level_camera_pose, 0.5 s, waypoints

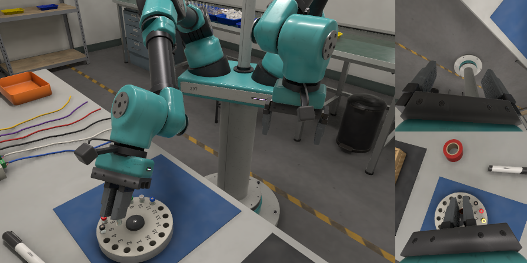R -151 413 389, -21 77 -60, -95 0 33, 11. L 198 337 543, 0 100 0, -93 0 36, 94. Camera 500, 0 53 85, 100 0 0
R462603347479577440405500533011 L550584386500600500407500536094

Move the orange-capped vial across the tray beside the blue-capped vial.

R477605361466577445415499552008
